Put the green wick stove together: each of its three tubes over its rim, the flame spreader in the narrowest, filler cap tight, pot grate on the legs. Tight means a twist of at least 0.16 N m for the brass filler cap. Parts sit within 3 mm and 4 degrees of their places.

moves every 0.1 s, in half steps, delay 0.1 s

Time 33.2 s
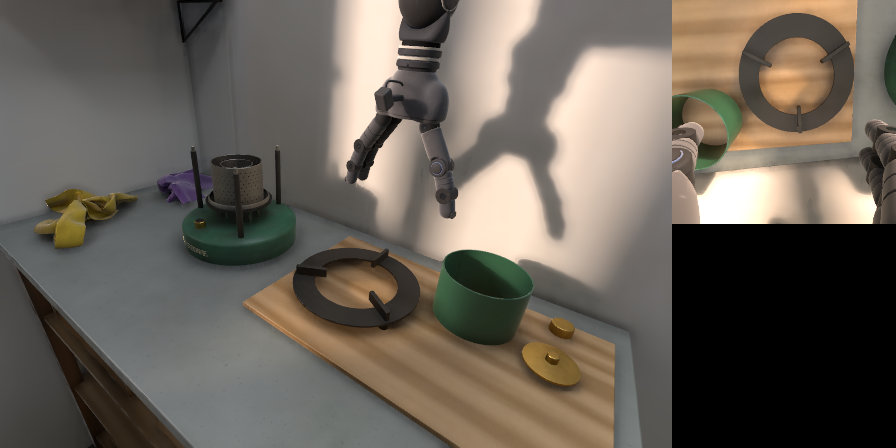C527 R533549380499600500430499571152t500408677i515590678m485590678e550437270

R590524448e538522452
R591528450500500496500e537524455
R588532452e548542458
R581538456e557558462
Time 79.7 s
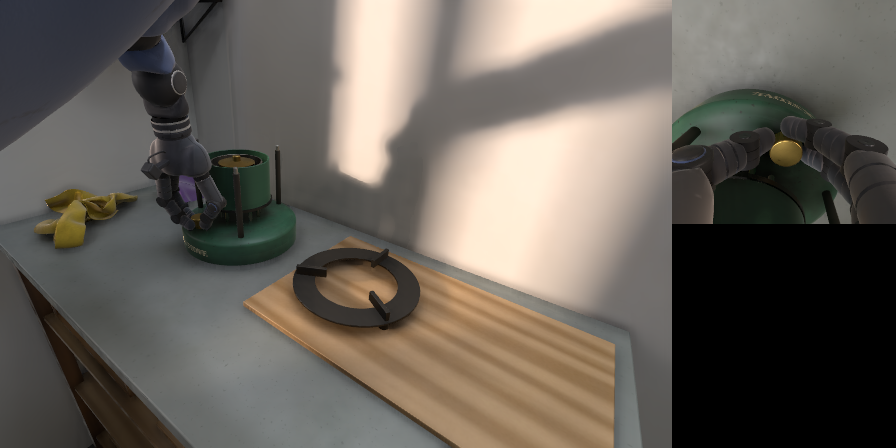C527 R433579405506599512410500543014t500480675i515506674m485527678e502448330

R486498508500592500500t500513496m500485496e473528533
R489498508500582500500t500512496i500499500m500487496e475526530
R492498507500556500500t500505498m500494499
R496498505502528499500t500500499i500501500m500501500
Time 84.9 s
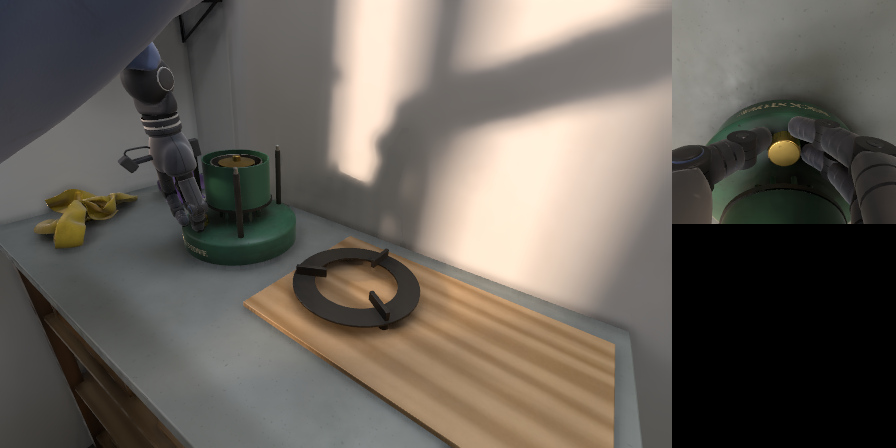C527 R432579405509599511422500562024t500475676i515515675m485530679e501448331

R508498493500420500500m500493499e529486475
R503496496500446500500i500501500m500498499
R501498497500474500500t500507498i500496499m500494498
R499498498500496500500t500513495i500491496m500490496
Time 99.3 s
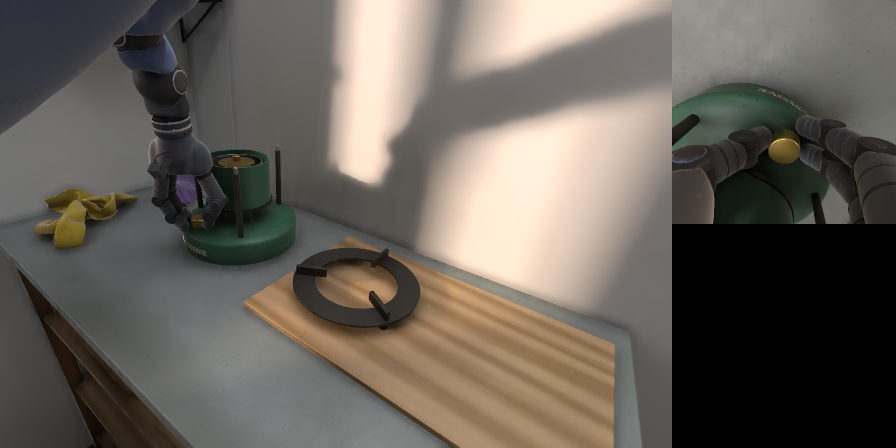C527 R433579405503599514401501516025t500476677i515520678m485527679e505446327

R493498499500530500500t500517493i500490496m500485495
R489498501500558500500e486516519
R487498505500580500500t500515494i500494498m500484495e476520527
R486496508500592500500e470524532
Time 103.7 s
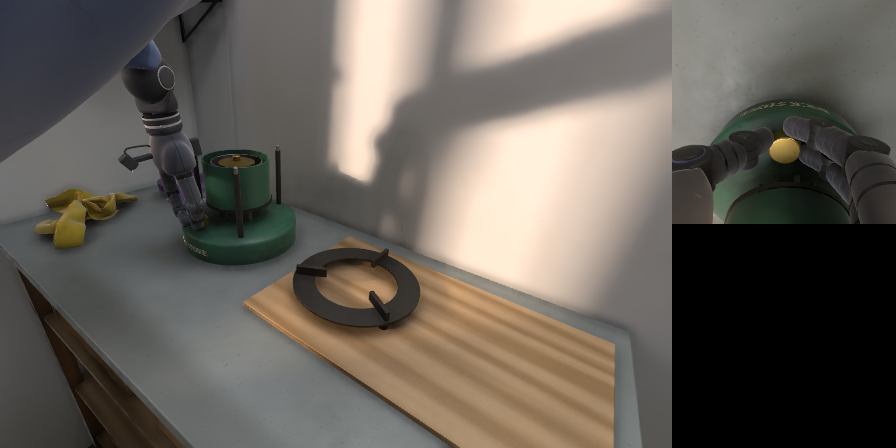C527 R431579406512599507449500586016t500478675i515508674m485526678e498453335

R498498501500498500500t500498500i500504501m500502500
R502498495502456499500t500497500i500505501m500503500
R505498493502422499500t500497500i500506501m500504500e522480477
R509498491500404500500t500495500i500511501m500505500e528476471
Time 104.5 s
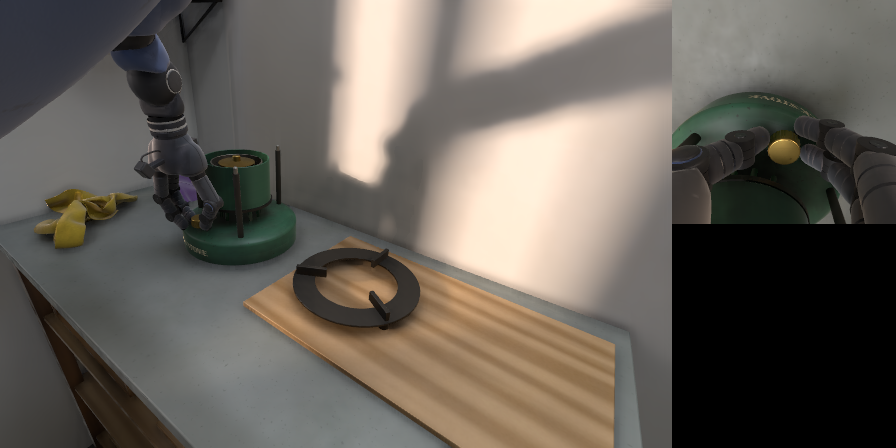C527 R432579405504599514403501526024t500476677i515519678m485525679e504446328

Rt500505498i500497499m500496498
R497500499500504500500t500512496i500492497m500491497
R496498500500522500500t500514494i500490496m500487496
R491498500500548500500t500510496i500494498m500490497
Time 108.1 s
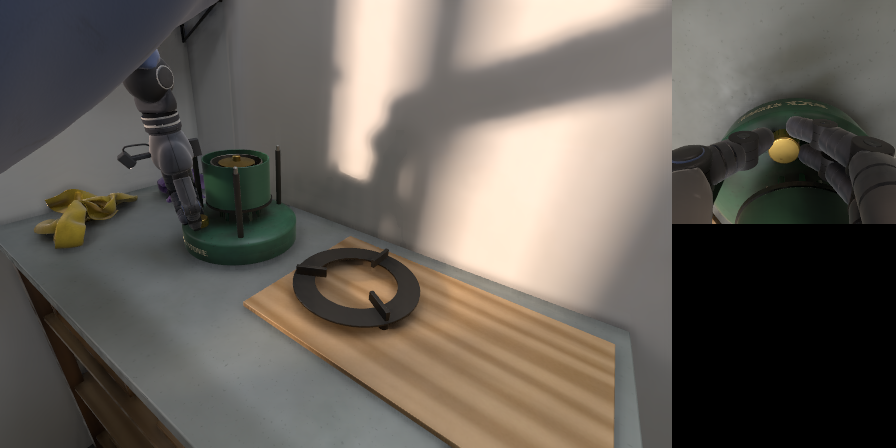C527 R430579406512599506455500590018t500478675i515511674m485526678e497453336

R503498494502450499500t500498500i500504500m500503500
R507498492502420499500t500497499i500505500m500504499e521478475
R507498492500404500500t500497500m500503500e527474469
R508496493500404500500t500497502i500504504m500495500e531478469
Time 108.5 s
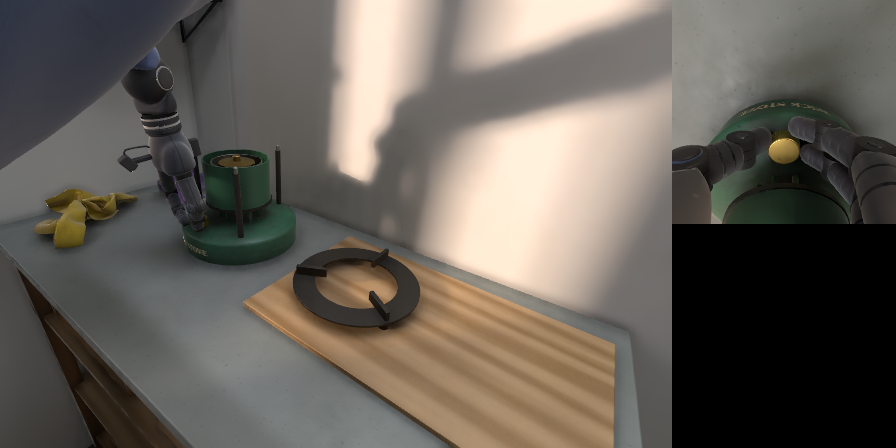C527 R431579405510599511425500566024t500475675i515515674m485529678e501449331

R508498493500416500500t500497502i500507504m500499500e531486474
R506498494500438500500t500503500i500502502m500496499e524492482
R502496499501466502500t500505500i500500501m500495500e516498491
Rm500495500
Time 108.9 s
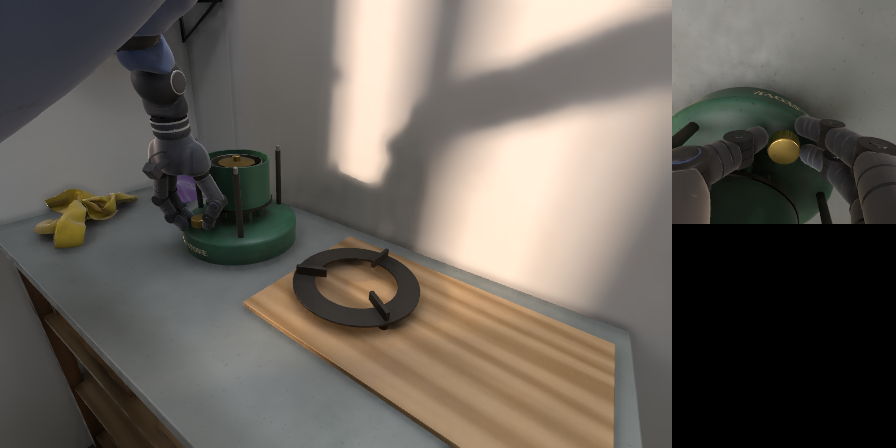C527 R433578405503599514402500518027t500474676i515520678m485527678e505446327

R497500499500504500500t500500501m500500501
R495500498500524500500t500505498i500497498m500497498
R491500500500552500500t500511496i500492497m500492497
R489500504500576500500t500515494i500489496m500487496e471520527
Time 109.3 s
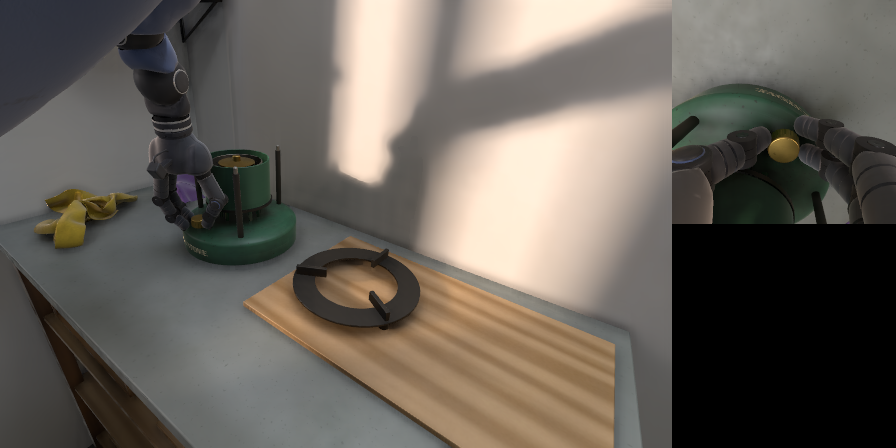C527 R433578405503599514404499527022t500477676i515518677m485526678e505448329

R488498507499592498500m500487496e467522532
R489498508499594498500t500513495i500493498m500485496e468526533
R490500510500584500500e473528531
R493498508500562500500t500507498i500499500m500491498e482522521
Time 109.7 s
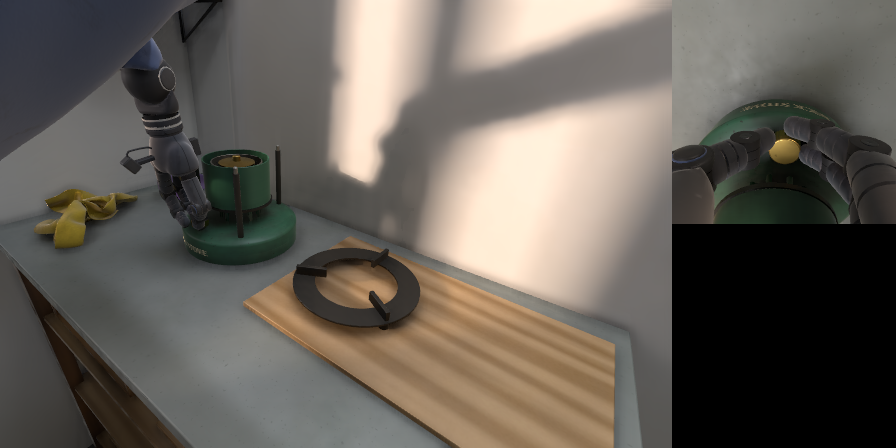C527 R431579406511599509438500579014t500480675i515508674m485526678e499452334

R496498505500536500500t500501500i500502501m500499500
R500498500500498500500t500499500i500504501m500502500
R503498496502454499500t500498500i500506501m500503500
R506498494502422499500t500497500i500506501m500504500e520478478
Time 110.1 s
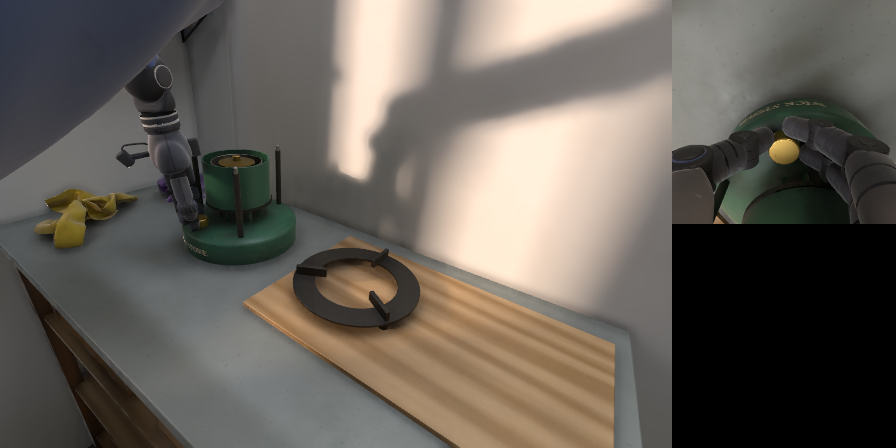C527 R430578406512599507450500587018t500478676i515509675m485527678e499453335

R510500492500404500500t500494500i500511501m500505500e525474470
R510498492500402500500t500498501i500507503m500495500e531478469
R509498495500414500500m500496500e531486474
R507496496500434500500t500506499i500498501m500495499e523490480
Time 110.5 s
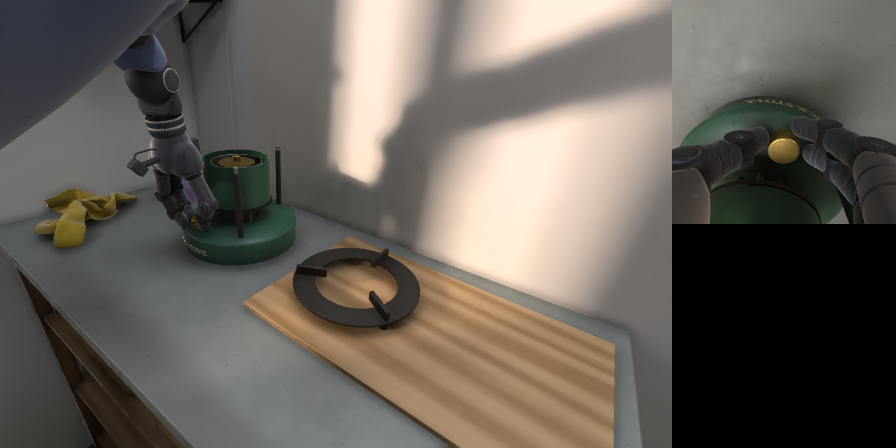C527 R432579405505599513408500538028t500473676i515519677m485529678e504447329

R502496499500462500500t500511497i500492498m500493498
Rt500516494i500488496m500489496
R496500497500504500500
R493498499500522500500t500514495i500492498m500488497
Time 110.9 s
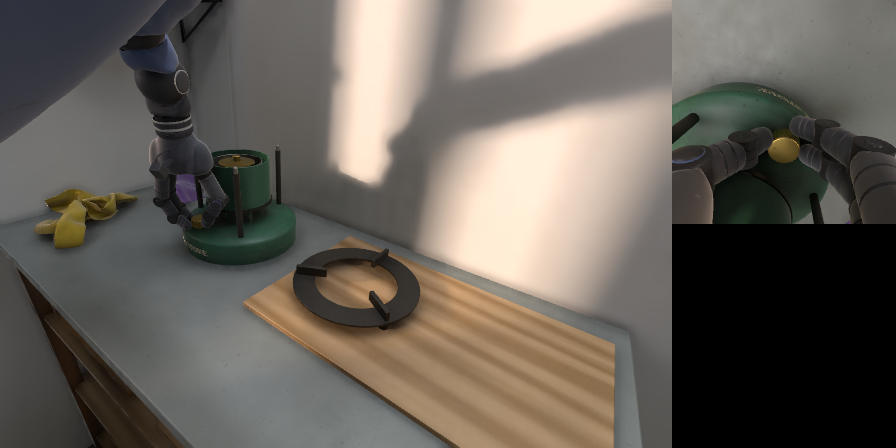C527 R433578405502599514401500516017t500479675i515511675m485526678e505446327

R489498501500550500500m500487496
R486498503500574500500e478518526
R485498506500592500500t500513496m500486496e469520531
R486498508500596500500i500499499e468526533
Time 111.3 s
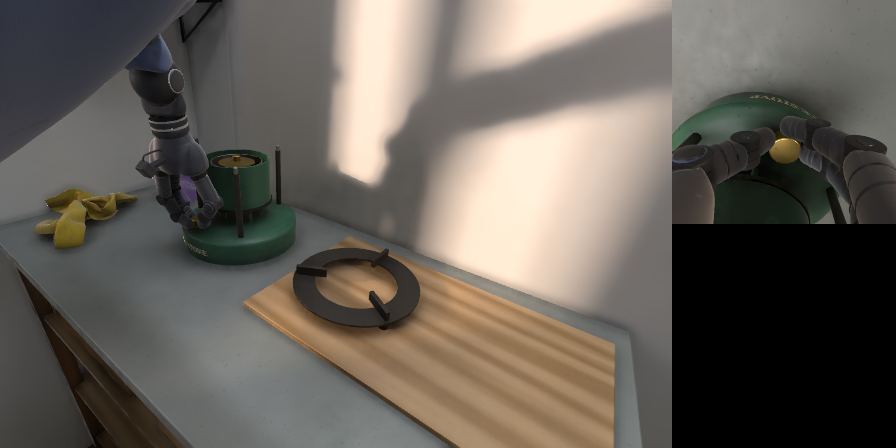C527 R432578405507599512415500552013t500480675i515505674m485526678e502449331

R489498508500586500500m500485496e473528531
R490498508500566500500t500508497i500499500m500491498
R494500506502538499500t500501500i500501501m500499500
R496500502501504497500t500499500i500502501m500501500
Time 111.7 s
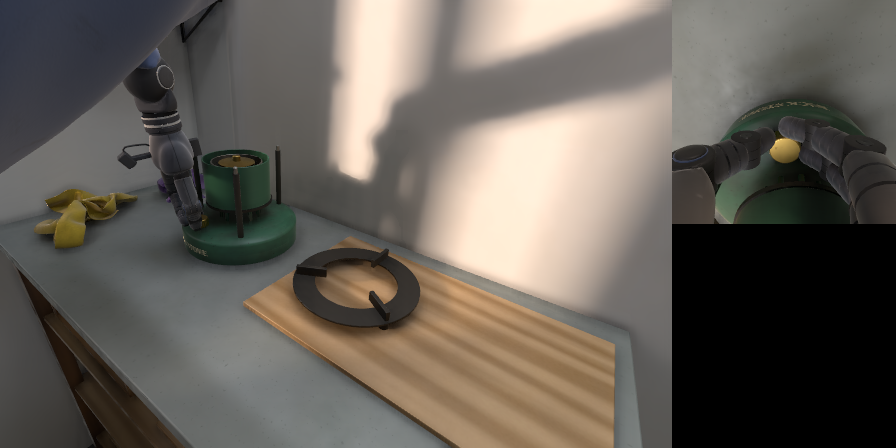C527 R431578406512599507454500589013t500480676i515504673m485526678e498453335

R501498497499462498500t500498500i500504501m500503500
R503500494500428500500t500497499i500505500m500504500e520482478
R510498492501406502500t500494500i500511501m500507500
R510498492500402500500t500499501i500511504m500493500e533476468
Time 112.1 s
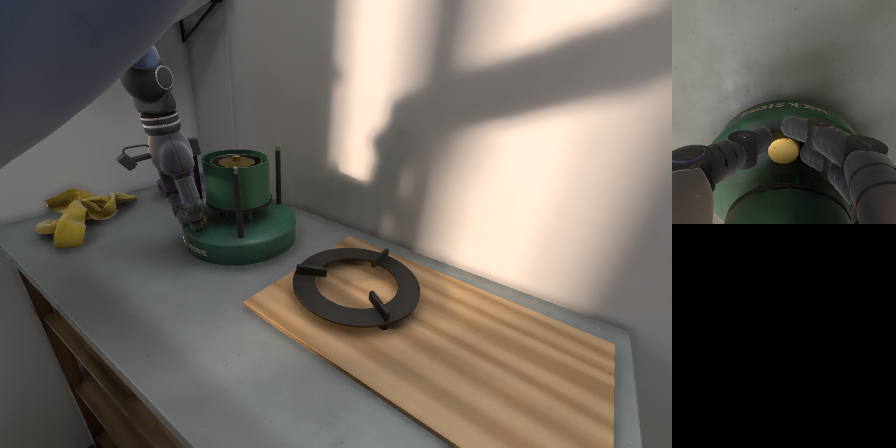C527 R431579406510599510428500569020t500476676i515508674m485529678e501450332

R509496495500412500500t500501501i500508504m500498500e531482474
R504498495500432500500t500507499i500500502m500494499e525488479
R504498498501460502500t500504500i500501501m500496500
R499498498t500500499m500495500
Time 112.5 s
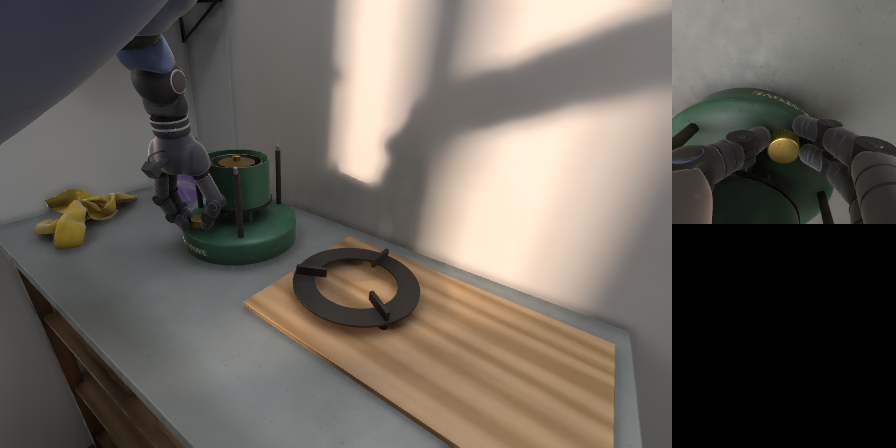C527 R433579405502599514402500519023t500476677i515516678m485527678e506447327

R497498499500504500500t500504498i500498499m500497499
R494498501500520500500t500510496i500493497m500493497
R491498500500546500500t500512496i500492497m500492497
R488498502500570500500t500507498i500497499m500495498e475516525
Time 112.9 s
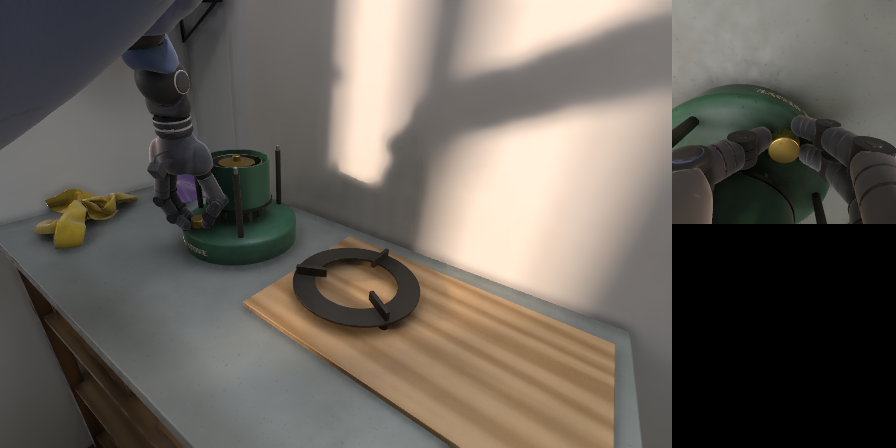C527 R433579405503599514403499525019t500478676i515513676m485526678e505448328

R487498505499588498500t500507498i500498500m500493498e464518531
R486498508499594498500t500509497i500498499m500491497e465524533
R489498508500588500500t500510497i500497499m500489497e473528531
R492498507502570499500t500507498i500498499m500493498
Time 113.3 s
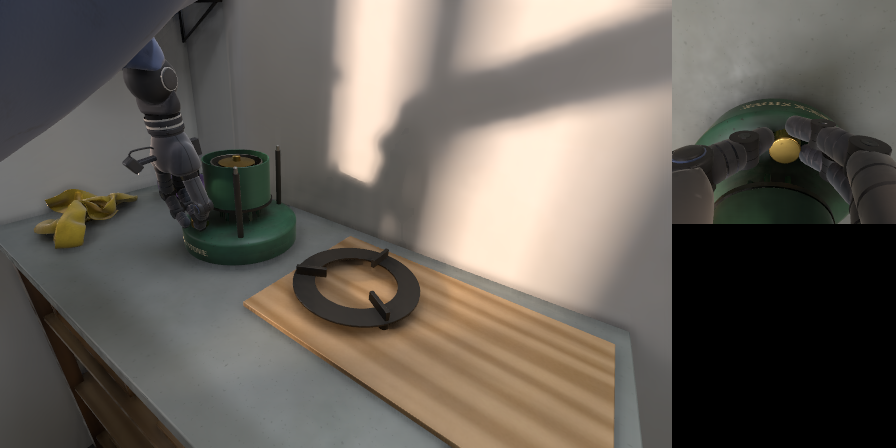C527 R431579406510599509435500576017t500479676i515510675m485526678e499452334

R496498505502540499500t500502500i500501501m500499500
R496498502499518498500t500499500i500503501m500502500
Rt500497500i500505501m500503500
Rt500496499i500506500m500504500
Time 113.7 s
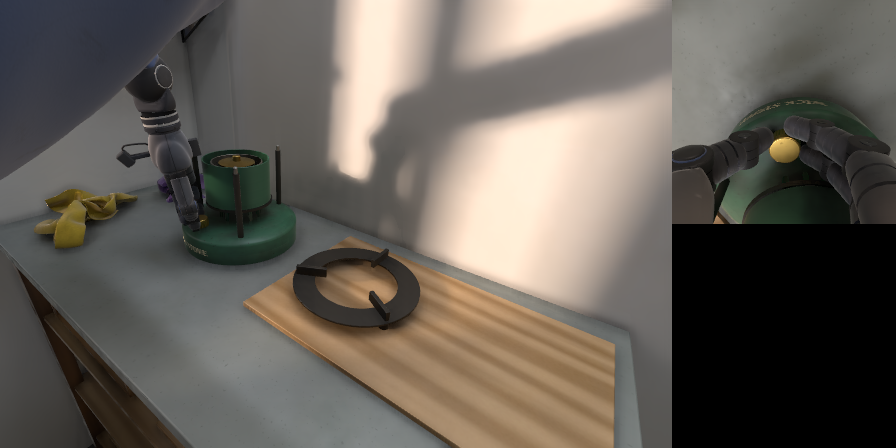C527 R430578406513599506458500591019t500477676i515510676m485528678e497454336

Rt500494500i500509501m500505500
Rt500494500i500514501m500503500
Ri500513502m500499500
R499498498500480500500m500497500
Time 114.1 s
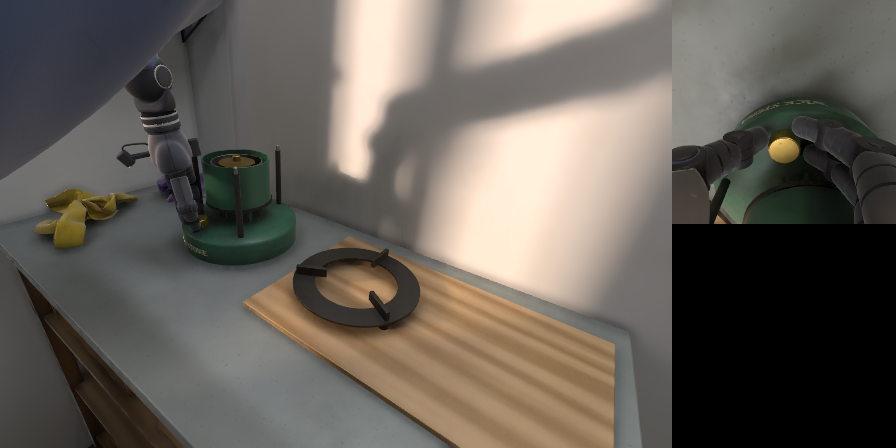C527 R430579406513599506458500591033t500471676i515522677m485532678e497454336

R502500495501448502500i500505501
R507498492501420502500e529478473
R509498491500404500500e530472468
R510496492502404499500t500506500i500493500m500493500e531478469
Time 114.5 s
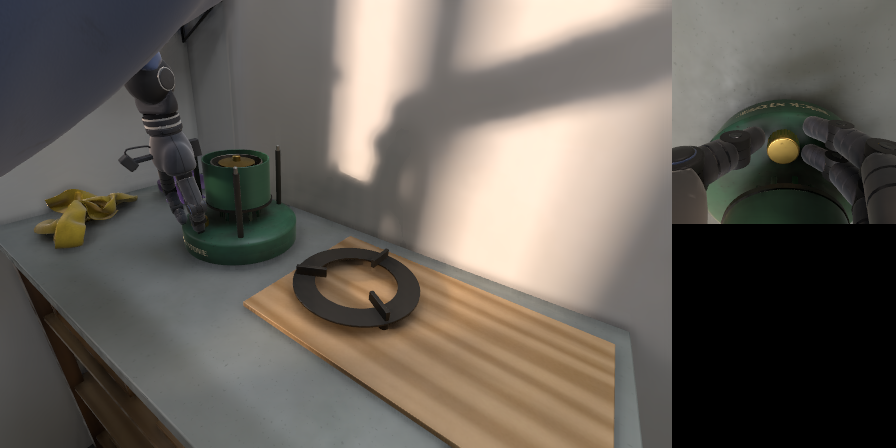C527 R431579406509599510425500566036t500470676i515528678m485529678e501449331

R506498494501416502500t500500501i500499500m500499500e532488476
R505498497500438500500t500505499i500496499m500496499
R502498499500466500500t500510497i500493498m500492498
Rt500517494i500487496m500486496
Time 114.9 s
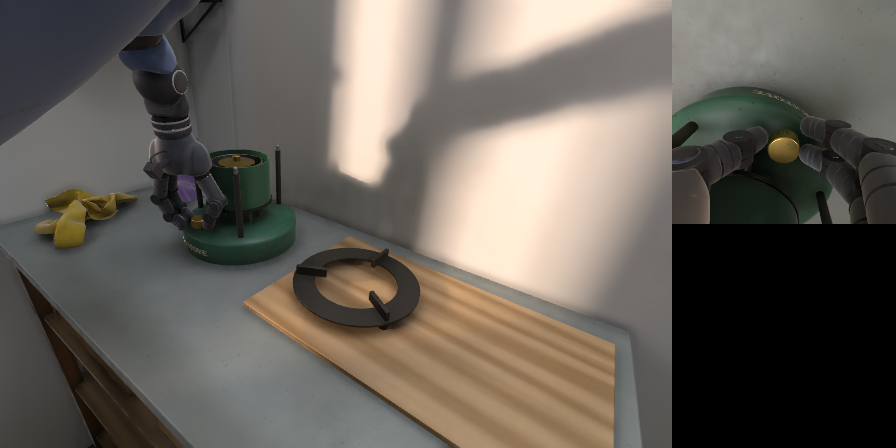C527 R433579405502599514402500518030t500473676i515525677m485526678e505447327

R496498497500504500500
R495498498500524500500t500513496i500492498m500487496
R491498500500552500500m500485496
R489498504500576500500i500498500e479520525
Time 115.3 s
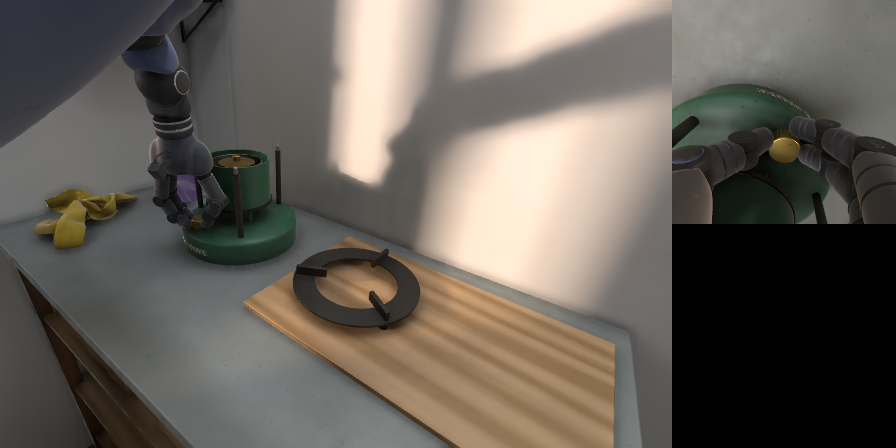C527 R433579405503599514404499527018t500479675i515513674m485525678e505448329

R485498506500592500500t500512496i500498500m500483495e469522531
R486500508500594500500e469524531
R489500508500584500500e473526531
R495498507500562500500t500507498m500491498e483522523
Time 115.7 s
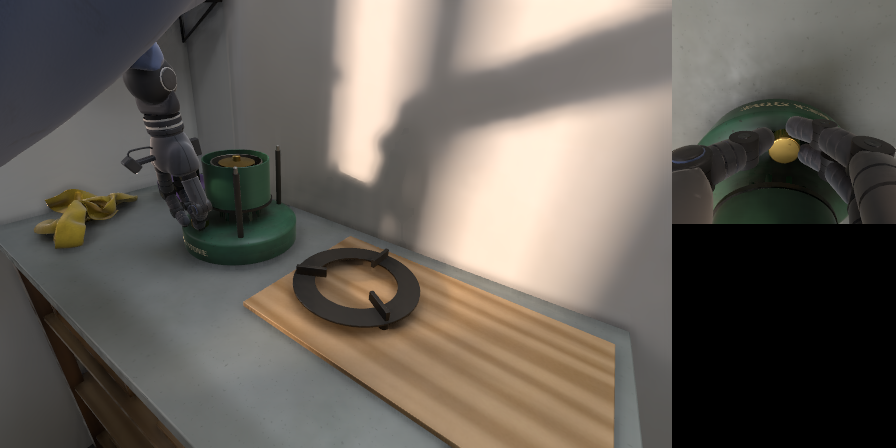C527 R431579406510599509438499578016t500479675i515511674m485525678e499452334

R497500504499536498500t500501500i500501500m500499500
R500500500499498498500t500499500i500502500m500502500
R503500496500456500500t500497500i500504500m500503500
R508498493500424500500t500496500i500505501m500504500e525482475
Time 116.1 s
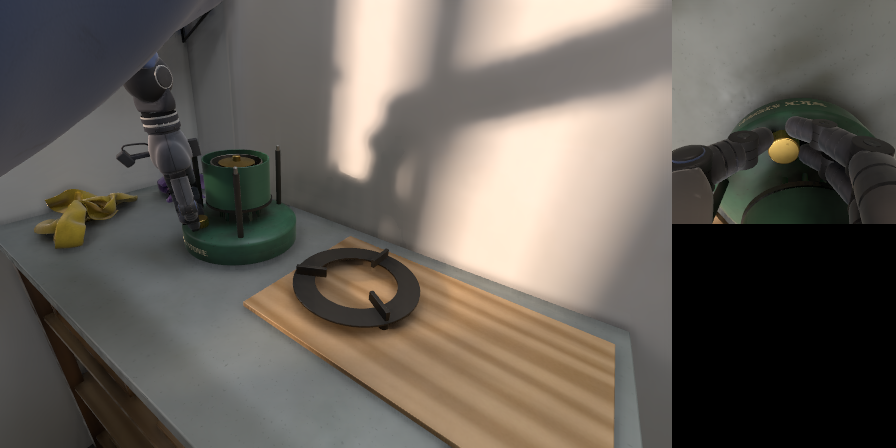C527 R430579406512599507450500586019t500477676i515512674m485526678e499453335

R510498492502406499500t500495500i500510502m500504500e528476469
R510498492502402499500t500498501i500505504m500494500e531476469
R508496493501412502500t500498501m500494500e531484474
R504498495498434501500t500498501
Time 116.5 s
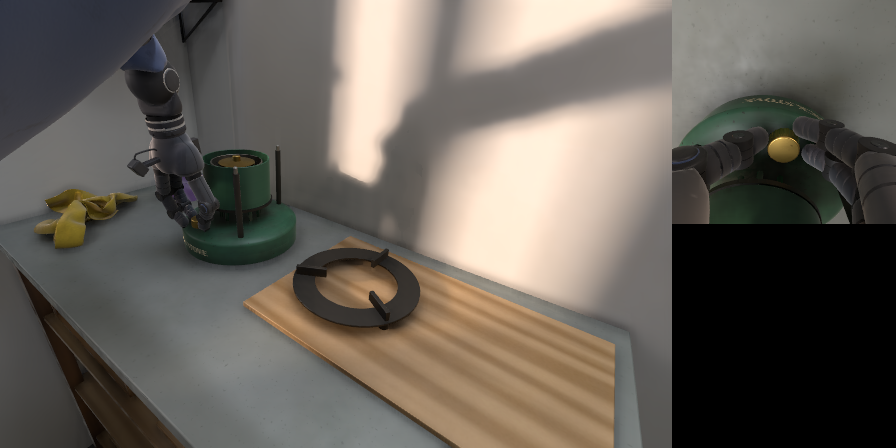C527 R432579405505599513407500538028t500473676i515520677m485527678e504447329

R502498499500464500500t500501500i500501500m500498499
R499498498t500506499i500498499m500495498
R499498498500504500500t500512496i500494497m500491496
R496498497500522500500t500516494i500490496m500487495
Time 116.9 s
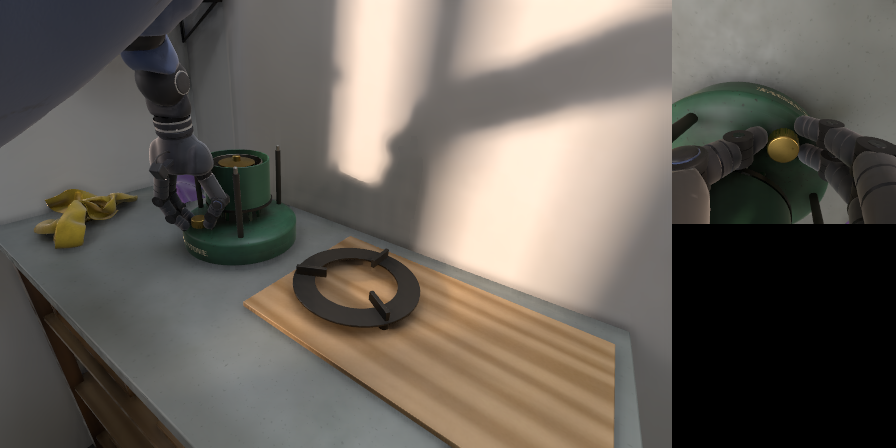C527 R433579405502599514401500516024t500475676i515519677m485525678e506447327

R491498500500548500500t500511496i500492497m500488496
R488498502500574500500t500505499i500498500m500489497e477518524
R488498507500590500500m500488497e471520530
R489498508500594500500t500506499i500500501m500487497e470526532
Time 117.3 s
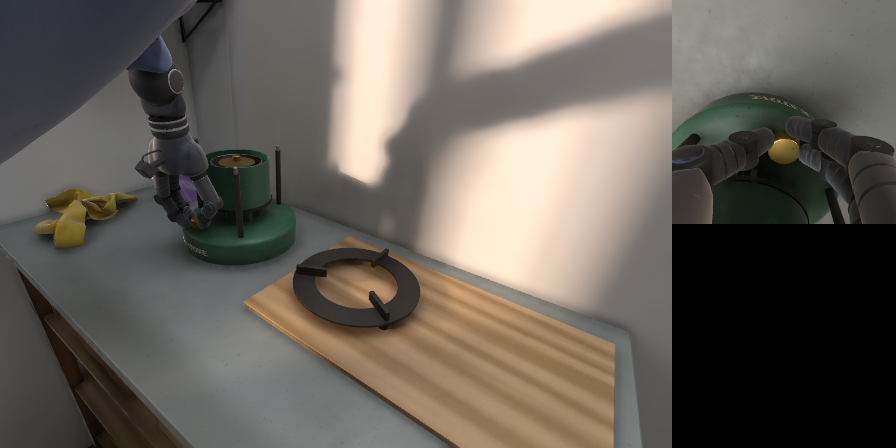C527 R432579405507599512415499552017t500478675i515511675m485525678e502450331

R491500509500586500500t500509497i500498499m500486496e473528531
R495500507500568500500t500506498i500499499m500492498
R498500505499538498500t500501500i500501500m500499500
R498500501499516498500t500499500i500503501m500502500
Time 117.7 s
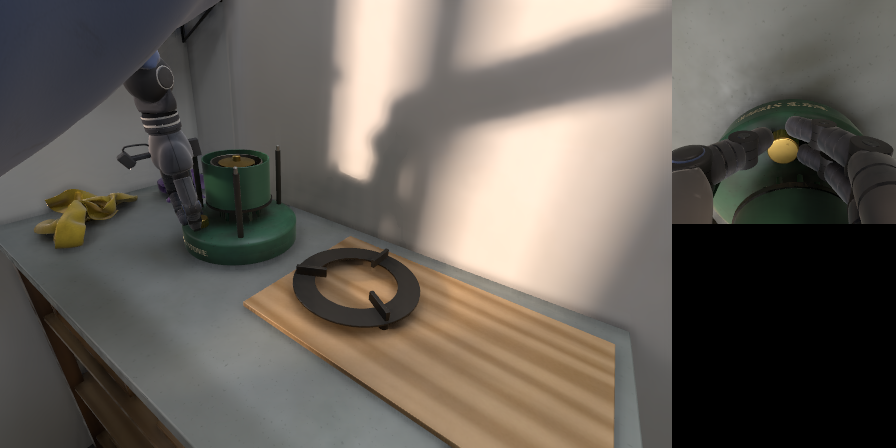C527 R430578406512599507454499589017t500478676i515510674m485525678e498454336

Rt500498500i500504501m500503500
Rt500497500i500505501m500504500
Rt500495500i500509501m500505500
Rt500494501i500512502
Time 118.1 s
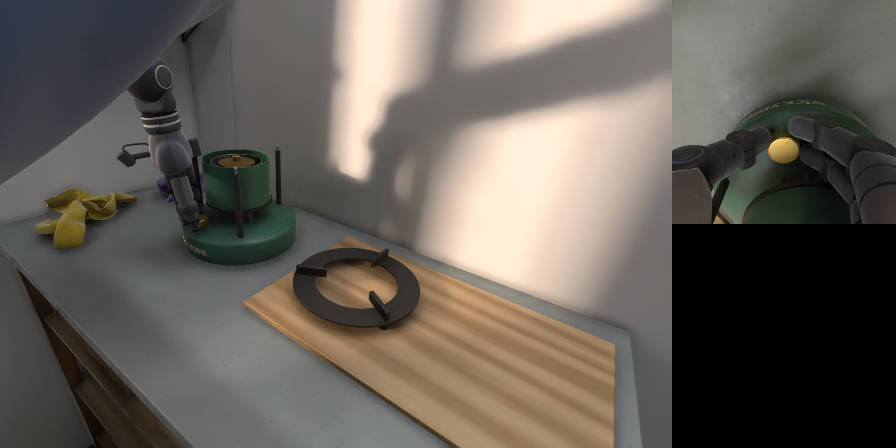C527 R430579407512599506457500590024t500475676i515515676m485528678e498454336

Ri500511502m500501500
Ri500508502m500498500
R504498500500480500500t500498500i500506501m500499500
R511500503500452500500
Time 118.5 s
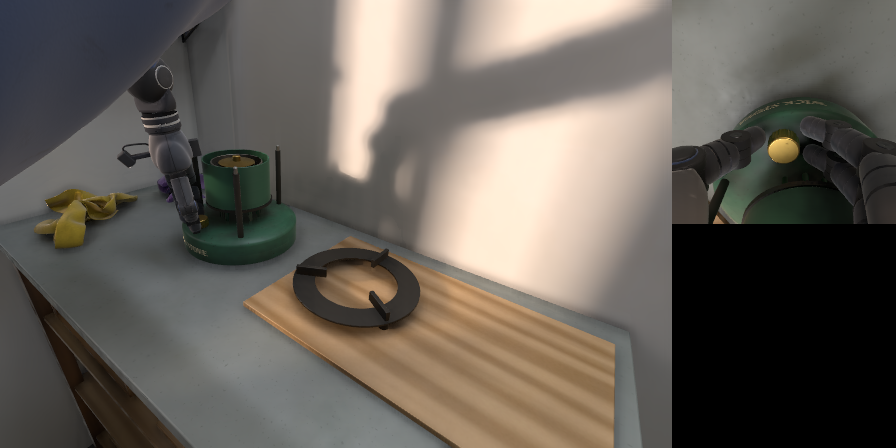C527 R430579407512599506456500590036t500470677i515527678m485530678e498454336

R515500506500432500500e523484480
R512500505500426500500e521482480
R506498503502438499500e520486482
R503498501503456501500t500501500i500498500m500498500
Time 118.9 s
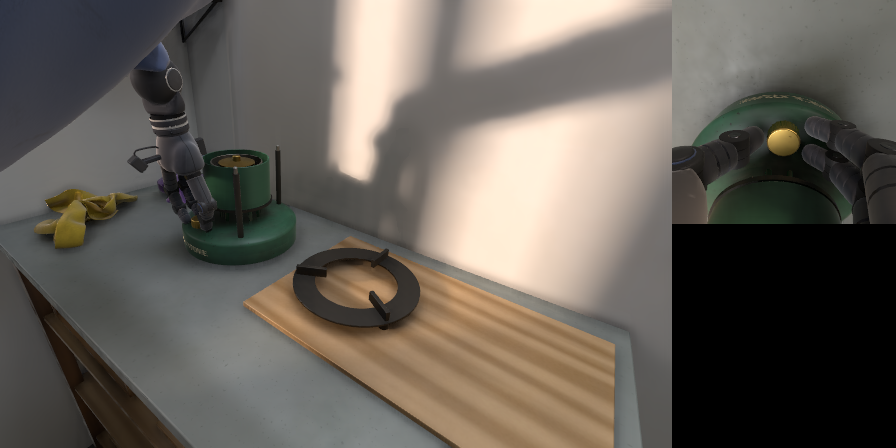C527 R433579408508599511420500560039t500469676i515530678m485530678e502450332

R500500500500474500500t500510500i500490500m500490500
Rt500512500i500488500m500488500
Rt500512500i500488500m500488500
R496500500t500501499i500499499m500500499
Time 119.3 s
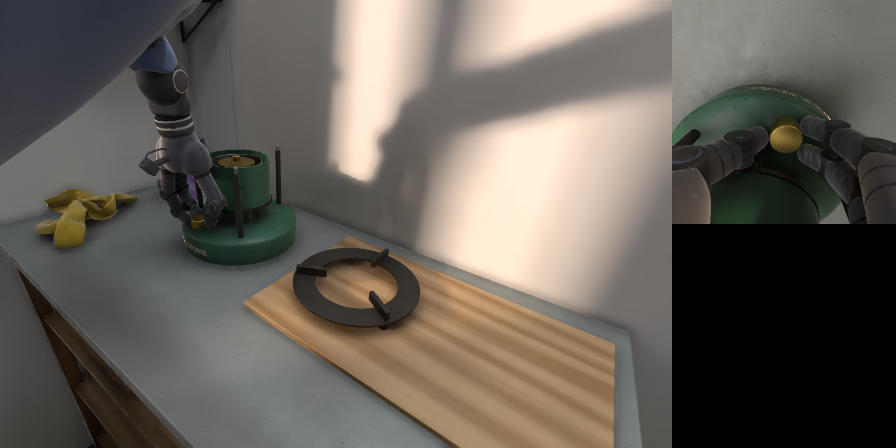C527 R434579408506599512411500546025t500475677i515524679m485521678e503449331

Rt500510495i500492496m500495497
Rt500520491i500485493m500488494
Rt500524489i500481492m500484493
Ri500482493m500485494
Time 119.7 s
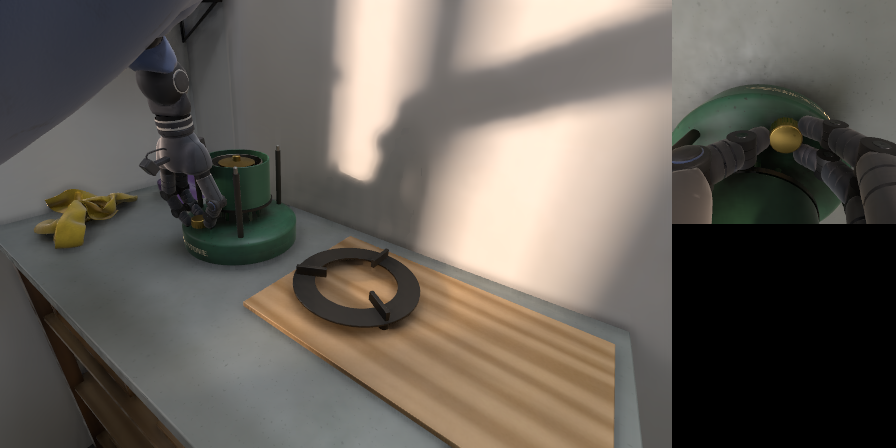C527 R434579408506599512412500547022t500476676i515522677m485520677e503450331

R496498497500508500500t500524490i500481493m500485494
R496498497500518500500m500485495
R496500497500528500500e495506507
R498500496500536500500
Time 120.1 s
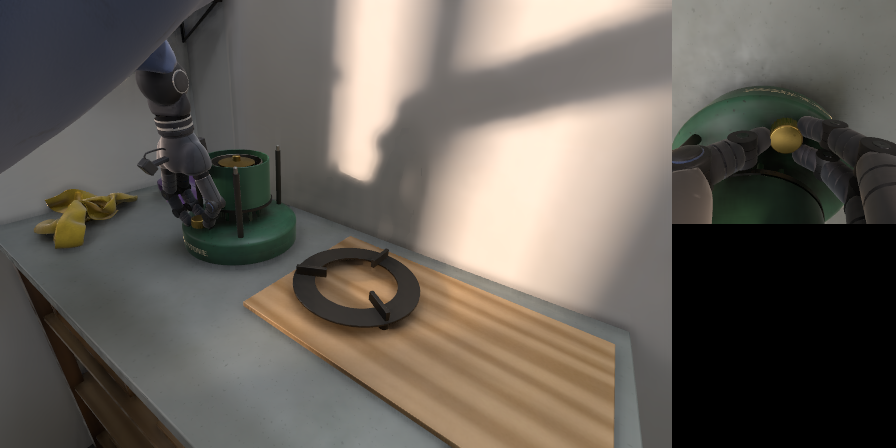C527 R434579408507599512417500556021t500477676i515522677m485520677e503450331

R498500496500540500500
R497500499500540500500
R497500499499536498500
R497500499499532498500
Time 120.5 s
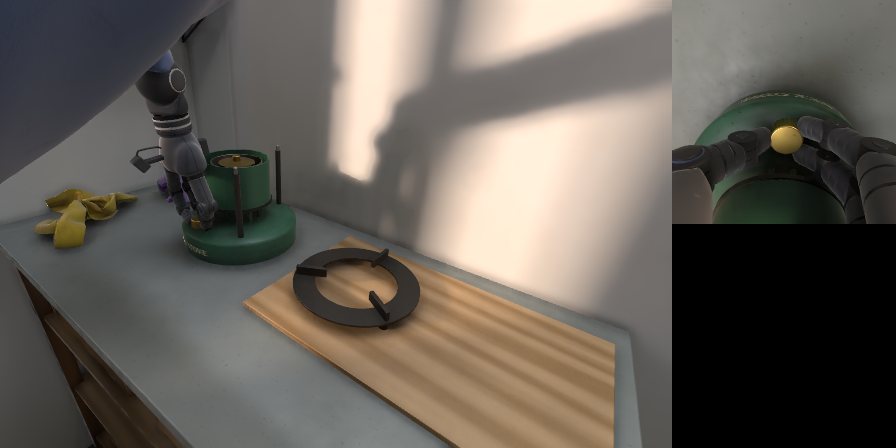C527 R434579408510599509434499575021t500477676i515522677m485520677e502453333

R499500498502524499500
Rt500521492i500483495m500485495e495502503
R500500500t500510497i500493498m500493498
Rt500499500i500501500m500499500
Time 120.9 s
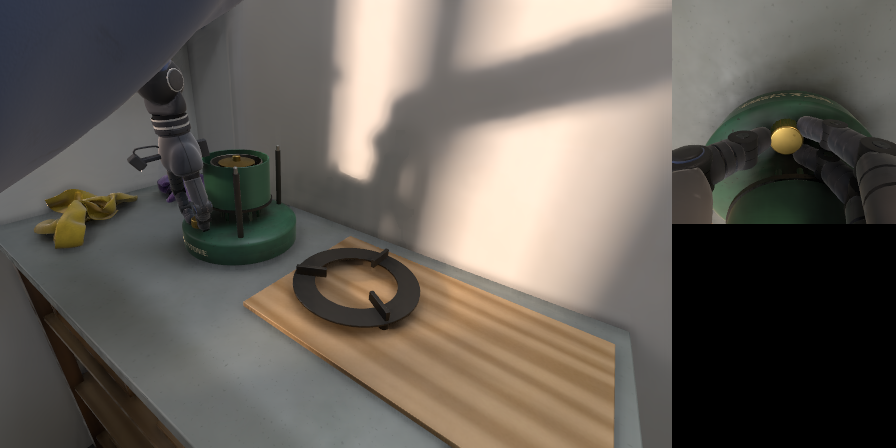C527 R434579408510599509441499581022t500477676i515522677m485521677e501453334

Rt500498500i500502500m500501500
Rt500497500i500503500m500503500
R500500500499502498500t500497500i500504500m500504500
Rt500495500i500506501m500507500
